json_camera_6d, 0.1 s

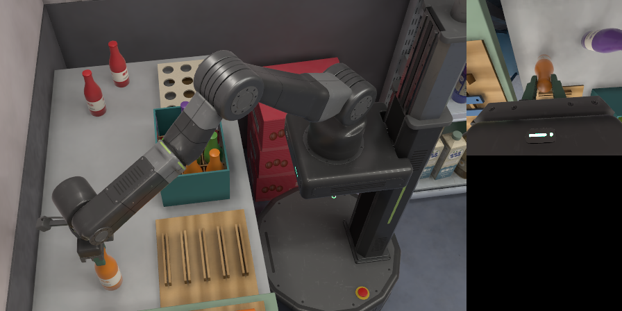R -302 224 1210, 0 61 79, -14 -79 60, 27. Base. Camera 1238, 0 -61 -79
{"arm": {"position": [-0.302, 0.224, 1.210], "rotation": [-0.989, 0.117, -0.085, -0.145, -0.786, 0.601], "gripper": 0.027}, "base": [0.000, 0.000, 0.000]}

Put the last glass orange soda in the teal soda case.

{"arm": {"position": [-0.302, 0.219, 1.205], "rotation": [-0.989, 0.118, -0.084, -0.145, -0.786, 0.601], "gripper": 0.000}, "base": [0.000, 0.000, 0.000]}
